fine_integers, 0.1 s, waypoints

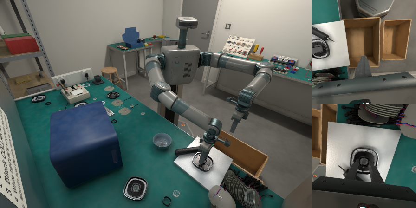R 751 -76 45, 0 0 -100, 56 -83 0, 37. L 650 165 133, 0 0 -100, -58 82 -1, 0. Base. Camera 1222 -496 825, -80 20 -57, 23 97 2
75136,-7582,4506,30026,9156,19,3733,64991,16509,13346,-9528,29925,-79,0,0,0,0

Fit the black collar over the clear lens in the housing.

75127,-7550,4287,29981,9114,-26,4433,64999,16516,13354,-9536,29962,21,11,41,17,1
